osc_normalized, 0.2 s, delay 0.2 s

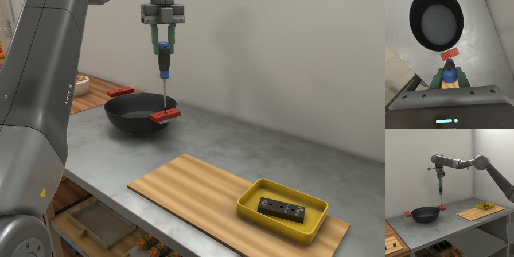R 187 675 1143, 0 0 -100, 92 38 0, 32. Base. Camera 295 -232 1312, -2 91 -41, 100 3 1

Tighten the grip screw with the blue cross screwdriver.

[-0.002, -0.004, 0.013, -0.003, 0.001, 0.417, 0.58, 0.000, 0.000, 0.000]
